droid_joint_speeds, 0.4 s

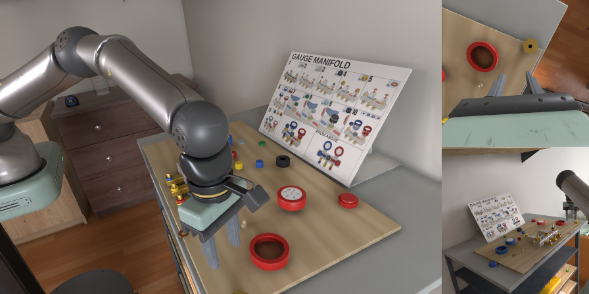R joints 32 64 -46 60 43 69 -9, 453 -548 69, 2 -4 -100, -90 -44 0, 45. Torso joints 505. Camera 349 -864 439, 32 83 -46, 91 -41 -11

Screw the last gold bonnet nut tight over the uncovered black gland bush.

[0.48, 0.36, 0.16, -0.85, -0.06, 0.22, -0.38, 0.59, 0.000]
